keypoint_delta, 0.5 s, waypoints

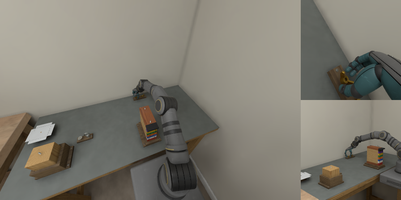R -124 604 672, 0 100 0, -65 0 76, 28, tips 12 19 104, 20 59 105, 5 60 106. Base. Camera 630, 0 69 72, 100 0 0

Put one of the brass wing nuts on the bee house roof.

R500503500490500511510500488t500509500i500491500m500492499
